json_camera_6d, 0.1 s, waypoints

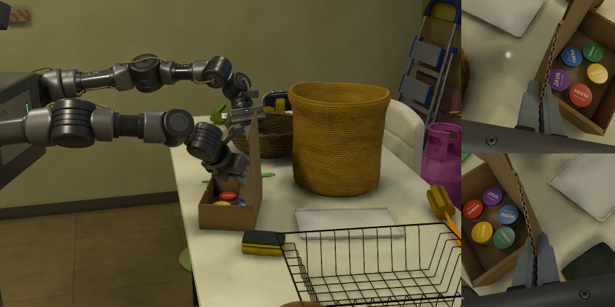R 28 72 1676, 43 49 76, 83 12 -55, 2. L 73 -28 1956, 26 89 -37, -95 17 -26, 2. Base. Camera 800, -2 -94 -34
{"right": {"position": [0.028, 0.072, 1.676], "rotation": [0.361, -0.865, 0.349, 0.826, 0.122, -0.550], "gripper": 0.002}, "left": {"position": [0.073, -0.028, 1.956], "rotation": [0.167, -0.415, -0.894, -0.951, 0.170, -0.257], "gripper": 0.002}, "base": [0.000, 0.000, 0.000]}

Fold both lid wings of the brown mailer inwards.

{"right": {"position": [0.018, 0.072, 1.684], "rotation": [0.506, -0.834, 0.221, 0.650, 0.200, -0.733], "gripper": 0.000}, "left": {"position": [0.061, -0.025, 1.955], "rotation": [0.343, -0.451, -0.824, -0.842, 0.241, -0.482], "gripper": 0.000}, "base": [0.001, 0.000, -0.001]}
